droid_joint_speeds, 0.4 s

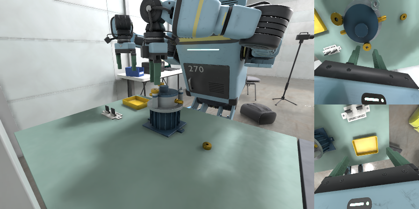R joints 141 62 -96 118 -74 97 -124, 429 -296 221, 0 0 -100, 0 -100 0, 110. L joints 125 8 -82 76 94 -100 -141, 536 -1 208, 0 -1 -100, 51 86 0, 38. Torso joints 384. Base. Camera 915 335 311, -71 -61 -36, -65 76 -1

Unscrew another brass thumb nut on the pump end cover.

[0.00, 0.00, 0.00, 0.00, 0.00, 0.00, 0.00, 0.00, -0.02, 0.01, 0.00, 0.01, -0.01, 0.01, -0.09, 0.66, 0.000, 0.000, 0.000, 0.000]
